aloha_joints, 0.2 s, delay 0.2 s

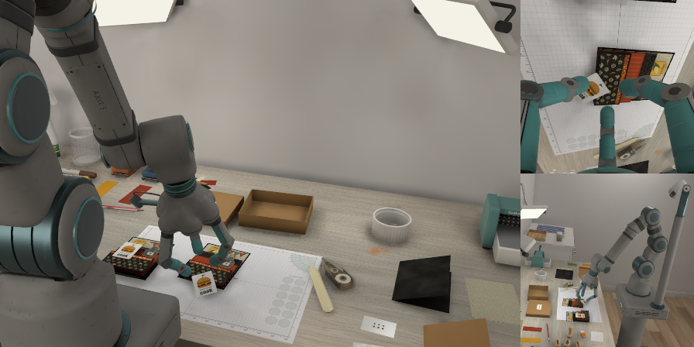R joints -9 -20 36 135 -19 19 54, 374 -42 808, 22 -7 -97, 86 -46 23, 44, tips 0 -38 177, 25 14 176, -25 14 176. Camera -411 -406 1408, 86 26 -43, 30 -95 1
[-0.149, -0.353, 0.620, 2.357, -0.329, 0.325, 0.937, 0.24, 0.000, -0.038, 0.177, 0.025, 0.014, 0.176, -0.025, 0.014, 0.176]

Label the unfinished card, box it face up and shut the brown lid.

[-0.143, -0.326, 0.686, 2.327, -0.394, 0.263, 0.992, 0.29, 0.000, -0.037, 0.179, 0.032, 0.018, 0.179, -0.032, 0.018, 0.179]
